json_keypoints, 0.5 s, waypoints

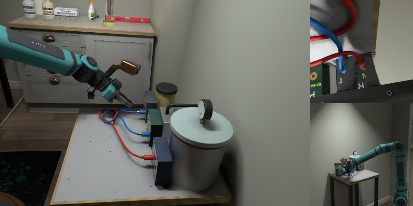R 557 469 44, 73 17 -66, -23 97 0, 15. Camera 700 -333 517, -4 87 -49, 99 9 9
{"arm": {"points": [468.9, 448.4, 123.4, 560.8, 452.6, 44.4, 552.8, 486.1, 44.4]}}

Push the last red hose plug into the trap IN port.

{"arm": {"points": [486.1, 453.3, 122.3, 577.2, 464.0, 44.3, 572.7, 483.5, 44.3]}}
